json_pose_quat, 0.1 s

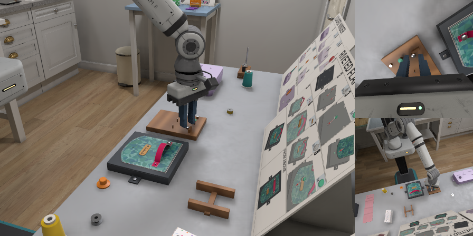R 653 230 39, 1 1 -100, -51 -86 -1, 20. Camera 845 -495 472, -25 83 -49, 95 30 2
{"arm": {"position": [0.653, 0.230, 0.039], "rotation": [0.007, -0.965, 0.262, -0.001], "gripper": 0.020}}

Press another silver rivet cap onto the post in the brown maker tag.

{"arm": {"position": [0.653, 0.230, 0.031]}}
